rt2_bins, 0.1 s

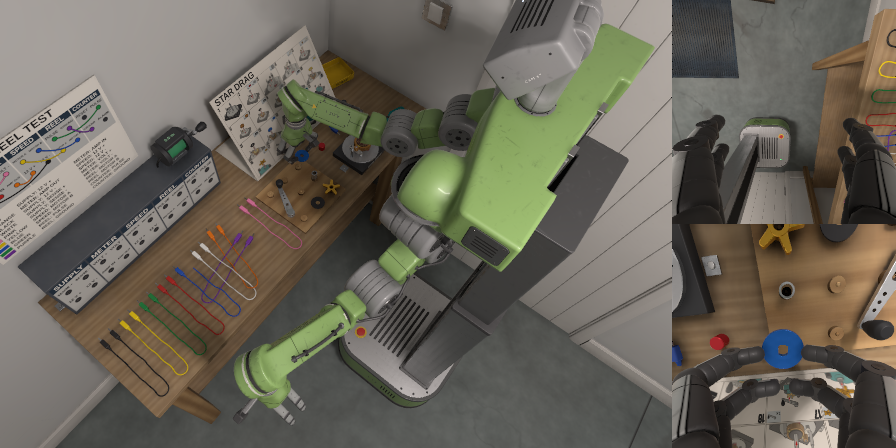R 588 -34 70, 0 -1 -100, 9 100 -1, 35, tips 18 -26 131, 18 25 132, -18 13 127, -18 -12 127. L 151 567 190, 1 -1 -100, 100 0 1, 126, tips 18 74 147, 18 -74 147, -18 -74 147, -18 74 147. Base. Camera -26 639 1309, 26 -39 -88, -79 -62 4

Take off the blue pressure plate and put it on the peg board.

0 130 130 123 128 128 132 214 128 128 128 128 128 128 128 128 128 128 128 128 128 128 128 128 128 128 0 128 128 128 128 128 128 128 128 128 128 128 128 128 128 128
